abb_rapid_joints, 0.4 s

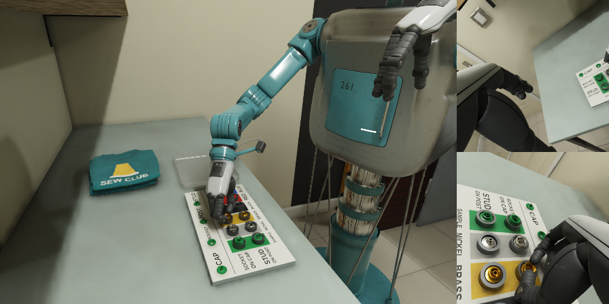R joints 51 12 -51 72 43 -55 10, 572 -14 19, -6 15 -99, 83 55 4, 4, tips 18 32 106, 19 59 108, 6 43 69. L joints 90 55 -48 136 77 -109 70, 398 222 349, 0 0 -100, -100 0 0, 96, tips 15 12 123, 21 -106 124, 4 -106 125. Torso joints 326. Base. Camera 866 431 429, -51 -76 -41, -83 56 0
T_ROB_R: MoveAbsJ [50.7,12.2,-51.0,71.6,42.8,-55.0,9.8], vmax, fine, tool0;
T_ROB_R: g_MoveTo 4.1;
T_ROB_R: Set_thumb [18.4,32.2,106.2];
T_ROB_R: Set_index [18.7,59.1,108.2];
T_ROB_R: Set_middle [6.1,43.4,69.1];
T_ROB_L: MoveAbsJ [90.3,55.0,-47.9,135.8,76.6,-109.5,69.7], vmax, fine, tool0;
T_ROB_L: g_MoveTo 96.0;
T_ROB_L: Set_thumb [15.2,12.0,123.1];
T_ROB_L: Set_index [21.2,-105.7,124.2];
T_ROB_L: Set_middle [4.1,-106.2,125.3];
Set_torso [326.2];
Set_base [0.0,0.0,0.0];

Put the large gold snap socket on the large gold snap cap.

T_ROB_R: g_MoveTo 5.3;
T_ROB_R: Set_thumb [18.4,31.2,106.2];
T_ROB_R: Set_index [18.7,60.1,108.2];
T_ROB_R: Set_middle [6.1,43.4,69.0];
Set_base [-0.1,0.0,0.0];
